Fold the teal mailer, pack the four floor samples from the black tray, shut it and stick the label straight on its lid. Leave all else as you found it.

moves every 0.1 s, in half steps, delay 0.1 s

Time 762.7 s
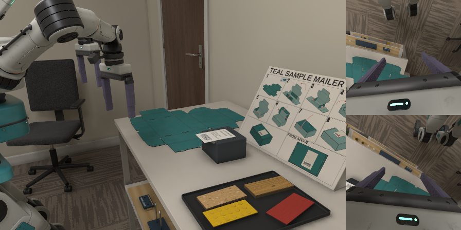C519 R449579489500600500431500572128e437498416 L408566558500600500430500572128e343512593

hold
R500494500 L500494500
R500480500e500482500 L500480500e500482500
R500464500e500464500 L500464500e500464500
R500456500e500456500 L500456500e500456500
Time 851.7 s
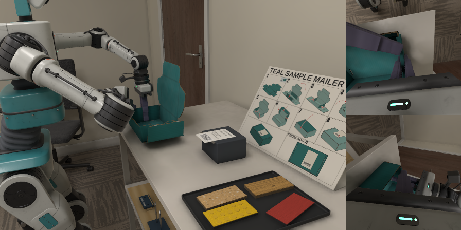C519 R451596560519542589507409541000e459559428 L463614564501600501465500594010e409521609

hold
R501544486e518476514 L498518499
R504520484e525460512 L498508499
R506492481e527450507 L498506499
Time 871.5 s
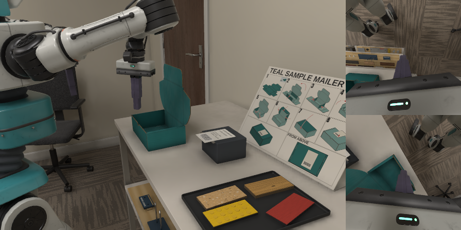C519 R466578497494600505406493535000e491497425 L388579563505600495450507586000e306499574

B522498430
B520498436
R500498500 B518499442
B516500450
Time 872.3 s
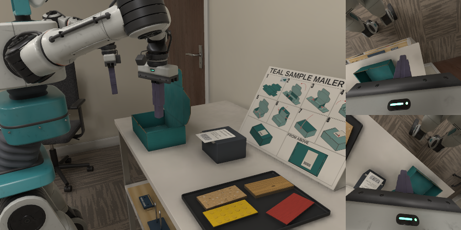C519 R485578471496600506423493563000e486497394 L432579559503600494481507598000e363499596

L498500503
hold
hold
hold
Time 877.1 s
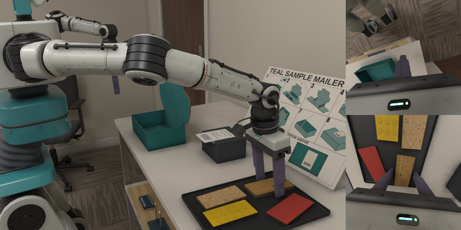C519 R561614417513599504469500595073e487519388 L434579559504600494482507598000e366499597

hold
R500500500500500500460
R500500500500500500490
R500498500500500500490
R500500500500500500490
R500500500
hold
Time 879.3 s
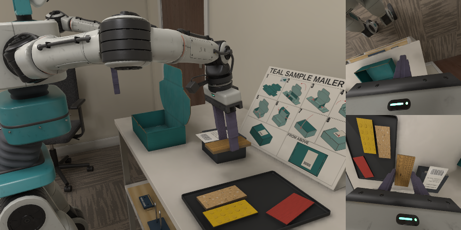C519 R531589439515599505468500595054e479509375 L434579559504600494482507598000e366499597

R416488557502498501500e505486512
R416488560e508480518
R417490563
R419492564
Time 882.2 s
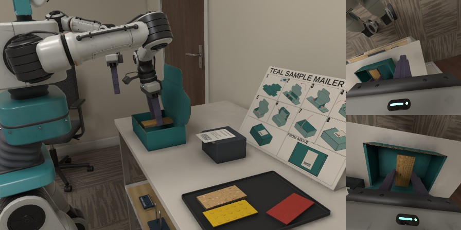C519 R480605519513599505464500593054e487511448 L434578559504600494482507598000e366499597

R500540500e500520504
R500526500
R500520500
R499512502
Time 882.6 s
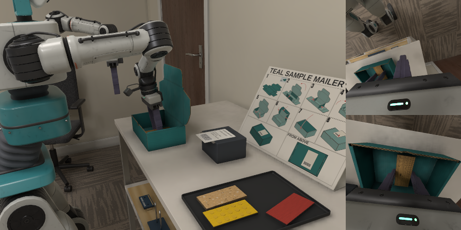C519 R480613519513599505464500593054e487514449 L434579559504600494482507598000e366499597

hold
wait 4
R500498500
hold
R500498500
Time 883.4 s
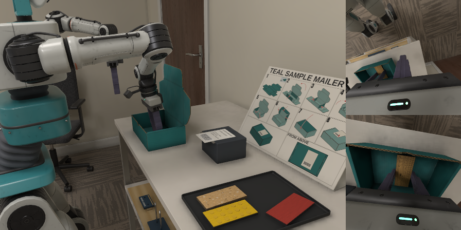C519 R480614519513599505464500593054e487515449 L434579559504600494482507598000e366499597

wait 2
R500500500499500502510
hold
R500500500500500500500
hold
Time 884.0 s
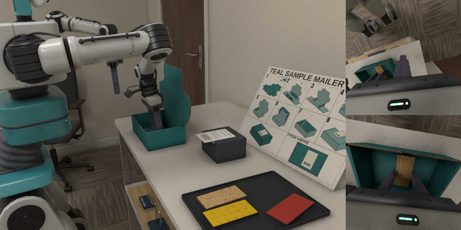C519 R480614519513599505464500593064e487516449 L434579559504600494482507598000e366499597

R500496500
R500474500
R500448500
R500422500
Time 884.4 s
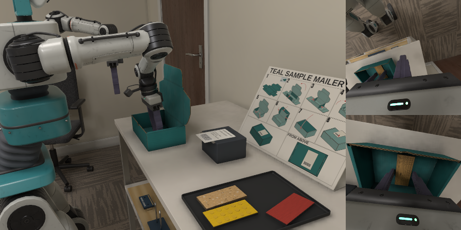C519 R480610519513599505464500593064e487512448 L434579559504600494482507598000e366499597

R500408496500502500540e500446479
R504410477502508501540e503444463
R508422454502516501540e507450444
R513448426501526503540
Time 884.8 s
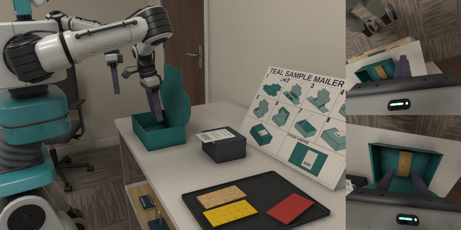C519 R480593517513599506466499594064e488504443 L434579559504600494482507598000e366499597

R517470408502534504540
R521484401502538504532
R524490400502538504500e503490400
R526496400501538505500e497496403
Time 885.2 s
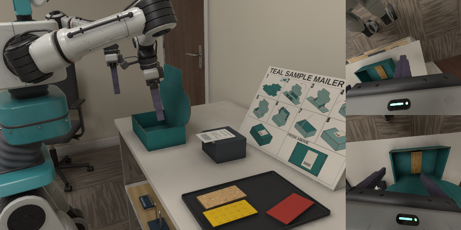C519 R484585498513599505489496599128e490498424 L434579559504600494482507598000e366499597

R530498402501538505500
R531500403500536504500
R533504401500536504500
R536506403501538503500
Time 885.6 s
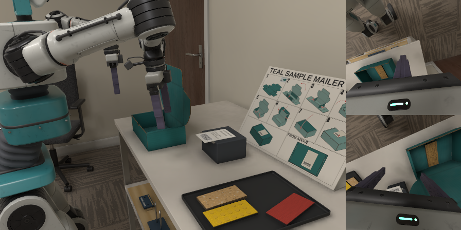C519 R490584477510599504518494598128e488499401 L434579559504600494482507598000e366499597

R538508404500538504500e469520410
R539512405500536504500e464518419
R541512406500536504500
R543512407500538504500
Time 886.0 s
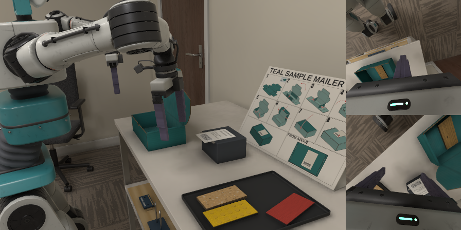C519 R498586456508600503545494589128e482504381 L434579559504600494482507598000e366499597

R546514409500538504500
R548516410500536504500
R550516411500536504500
R551516412498536503500
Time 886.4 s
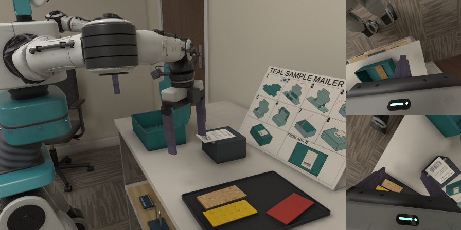C519 R509589433504600502571495571128e471513365 L434579559504600494482507598000e366499597

R553518413498536503500
R556518417498536503500
R553520422498534503500e492504493
R541534443499526502500
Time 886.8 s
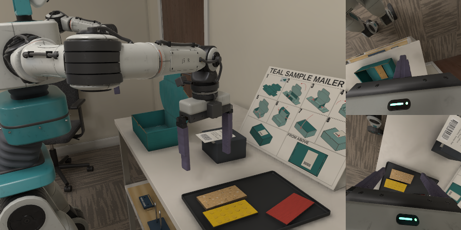C519 R521593414501600501587499549128e468516361 L434579559504600494482507598000e366499597

R527546465500518500500
R513548482
R503538495498502499500
R500522500
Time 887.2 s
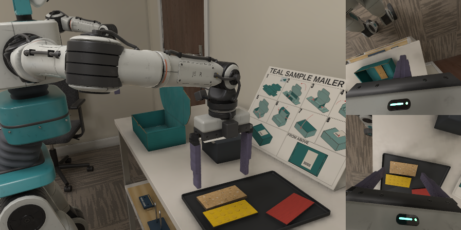C519 R526602407500600501592500538128e469517362 L434579559504600494482507598000e366499597

hold
hold
hold
R499512502
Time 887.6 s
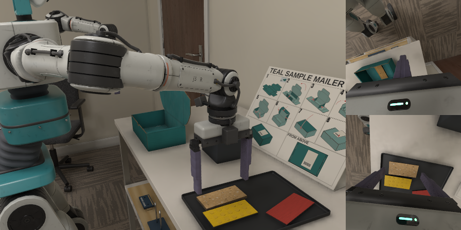C519 R526604407500600500592500538128e469517362 L434579559504600494482507598000e366499597

R501526503
R502530501
R502530501
R499524502
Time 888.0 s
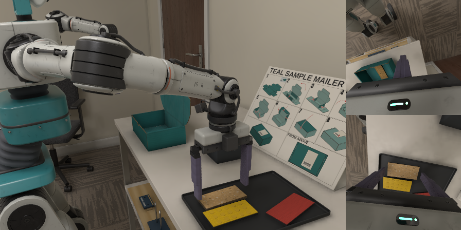C519 R526610407500600500592500538128e471517364 L434579559504600494482507598000e366499597

R499520502
R500516500
R501514498
R500508500
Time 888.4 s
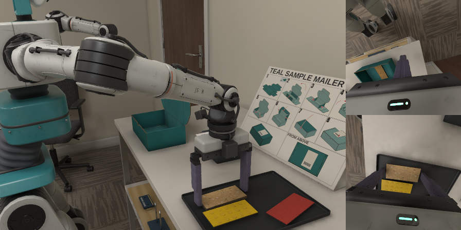C519 R526614408500600500592500538128e471518365 L434579559504600494482507598000e366499597

hold
hold
R500500500500500500460
R500500500500500500460
R500500500500500500460
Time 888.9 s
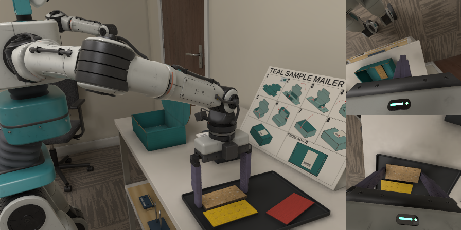C519 R526614408500600500592500538128e471518365 L434579559504600494482507598000e366499597

R500500500500500500460
R500500500500500500490
R500500500500500500490
R500500500500500500490
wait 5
R500476500
R499450502
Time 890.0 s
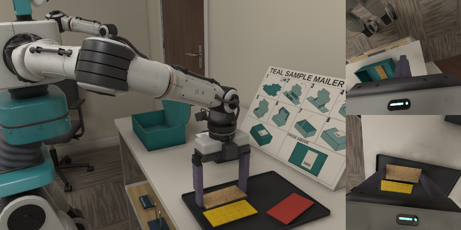C519 R526614408500600500592500538119e471518365 L434579559504600494482507598000e366499597

R495428509500496500500
R486420520500490500500
R472434544500480500500
R459458566499470502500
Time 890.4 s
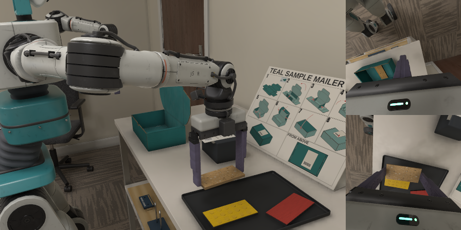C519 R524598411501600500590499543119e468517362 L434579559504600494482507598000e366499597

R452474578499466502500
R448478581500464500500
R445480582500464500500
R445482582500464500500
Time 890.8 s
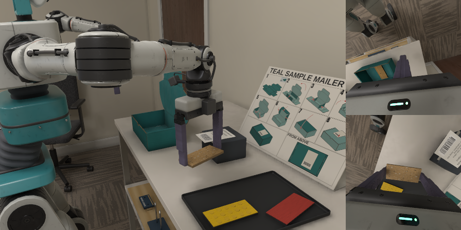C519 R513592428501600500576499565119e471515365 L434579559504600494482507598000e366499597

R446484584502464501500e531478541
R448486585502464501500e533472547
R448486585502466501500
R448488585500466500500
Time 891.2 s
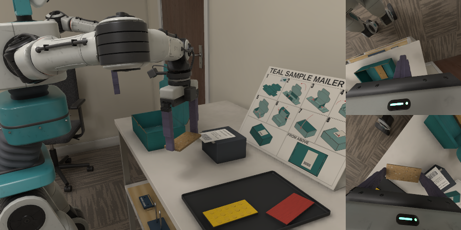C519 R502589446502600500555499583119e478510374 L434579559504600494482507598000e366499597

R451492587500464500500
R453492588502464501500
R455492589502466501500e529480584
R456494590500466500500e526480590
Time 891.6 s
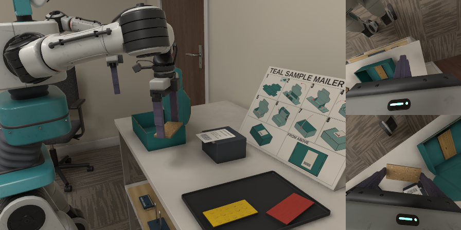C519 R491587466502600500531500595119e486506389 L434579559504600494482506598000e366499597

R463496592500464500500e522488594
R466498594501464503500e515494592
R471500594502464501500e509496596
R476500597502464501500e503500594
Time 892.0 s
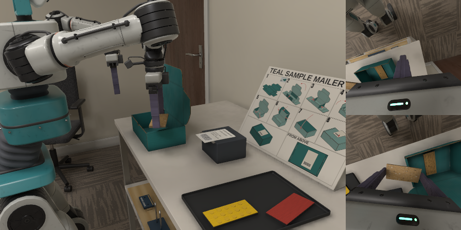C519 R483586486501600499504501600119e491503410 L434579559503600494482506598000e366499597

R482502598502464501500
R489502598502466501500
R496506595502466501500
R501512586503470499500
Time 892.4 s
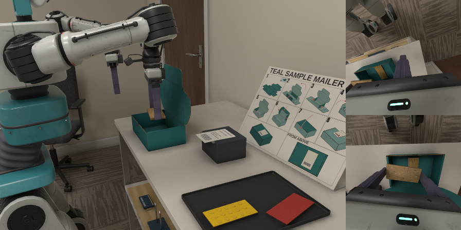C519 R479587510499600499474500597119e490506437 L434579559504600494482506598000e366499597

R502528559501480498500
R501538531501490498500
R501528510503496499500
hold
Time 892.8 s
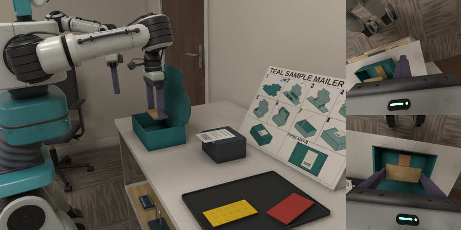C519 R479593518500600500464500593119e488510445 L434579559504600494482507598000e366499597

R503500499
hold
R500504500e498492503
R498524499
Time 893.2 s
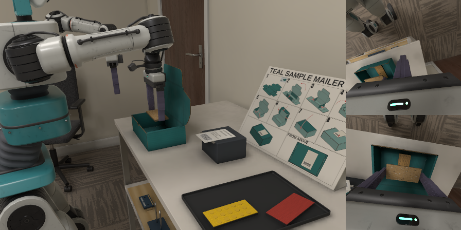C519 R479593518500600500464500593119e488510445 L434579559504600494482507598000e366499597

R500546500
R501560498
R499560497
R497546501
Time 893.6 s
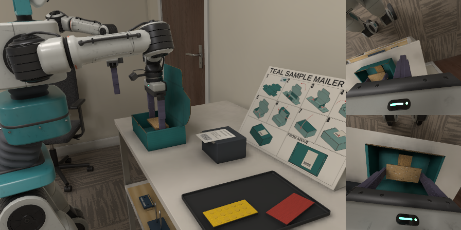C519 R479603518500600500464500593119e488514446 L434579559504600494482507598000e366499597

R500532500
R500524500
R500520500
hold
